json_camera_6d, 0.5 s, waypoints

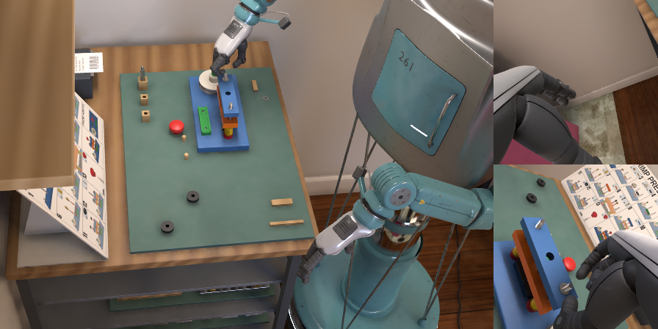R -46 -230 1742, -8 65 76, -74 47 -48, 15, tips 17 26 106, 17 68 107, 6 44 72. L 160 195 1413, -8 65 76, 83 -37 41, 96, tips 15 12 123, 21 -106 124, 4 -106 125. Base. Camera 2105, 8 -65 -76
{"right": {"position": [-0.046, -0.230, 1.742], "rotation": [0.668, 0.599, -0.442, -0.740, 0.472, -0.480], "gripper": 0.015, "thumb": [0.017, 0.026, 0.106], "index": [0.017, 0.068, 0.107], "middle": [0.006, 0.044, 0.072]}, "left": {"position": [0.160, 0.195, 1.413], "rotation": [-0.548, -0.664, 0.509, 0.833, -0.374, 0.408], "gripper": 0.096, "thumb": [0.015, 0.012, 0.123], "index": [0.021, -0.106, 0.124], "middle": [0.004, -0.106, 0.125]}, "base": [0.000, 0.000, 0.000]}

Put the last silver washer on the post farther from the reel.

{"right": {"position": [0.040, -0.250, 1.802], "rotation": [0.910, 0.358, -0.209, -0.406, 0.673, -0.618], "gripper": 0.015, "thumb": [0.017, 0.026, 0.106], "index": [0.017, 0.067, 0.107], "middle": [0.006, 0.044, 0.074]}, "left": {"position": [0.161, 0.195, 1.413], "rotation": [-0.548, -0.664, 0.509, 0.833, -0.374, 0.408], "gripper": 0.096, "thumb": [0.015, 0.012, 0.123], "index": [0.021, -0.106, 0.124], "middle": [0.004, -0.106, 0.125]}, "base": [0.000, 0.000, 0.000]}
